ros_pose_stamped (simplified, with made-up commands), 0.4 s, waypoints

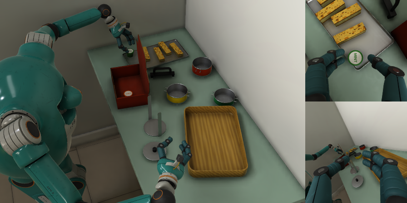R 534 -238 1089, 25 97 -7, 90 -26 -36, 30, tips 0 -24 145, 12 23 147, -12 23 147. L 364 631 847, 47 -15 -87, -34 -94 -2, 54, tips 0 36 145, 12 -35 146, -12 -35 146. Base. Camera 437 -1073 2151, 2 70 -71, 100 -5 -2
right_pose: {position: {x: 0.5344, y: -0.2383, z: 1.0888}, orientation: {x: -0.650, y: -0.332, z: -0.455, w: 0.510}}
right_gripper: {position: 0.0297}
right_thumb: {thumb_x: 0.0000, thumb_y: -0.0241, thumb_z: 0.1453}
right_index: {index_x: 0.0115, index_y: 0.0227, index_z: 0.1465}
right_middle: {middle_x: -0.0115, middle_y: 0.0227, middle_z: 0.1465}
left_pose: {position: {x: 0.3645, y: 0.6314, z: 0.8467}, orientation: {x: 0.951, y: -0.171, z: 0.255, w: 0.035}}
left_gripper: {position: 0.0541}
left_thumb: {thumb_x: 0.0000, thumb_y: 0.0364, thumb_z: 0.1455}
left_index: {index_x: 0.0115, index_y: -0.0347, index_z: 0.1462}
left_middle: {middle_x: -0.0115, middle_y: -0.0350, middle_z: 0.1463}
base: {forward: 0.0000, left: 0.0000, turn_left: 0.000}

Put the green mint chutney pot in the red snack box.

right_pose: {position: {x: 0.5343, y: -0.2381, z: 1.0889}, orientation: {x: -0.650, y: -0.332, z: -0.455, w: 0.510}}
right_gripper: {position: 0.0300}
right_thumb: {thumb_x: 0.0000, thumb_y: -0.0244, thumb_z: 0.1453}
right_index: {index_x: 0.0115, index_y: 0.0229, index_z: 0.1463}
right_middle: {middle_x: -0.0115, middle_y: 0.0229, middle_z: 0.1463}
left_pose: {position: {x: 0.3636, y: 0.6342, z: 0.8168}, orientation: {x: 0.951, y: -0.169, z: 0.255, w: 0.035}}
left_gripper: {position: 0.0575}
left_thumb: {thumb_x: 0.0000, thumb_y: 0.0380, thumb_z: 0.1449}
left_index: {index_x: 0.0115, index_y: -0.0367, index_z: 0.1462}
left_middle: {middle_x: -0.0115, middle_y: -0.0375, middle_z: 0.1463}
base: {forward: -0.0002, left: 0.0000, turn_left: 0.000}
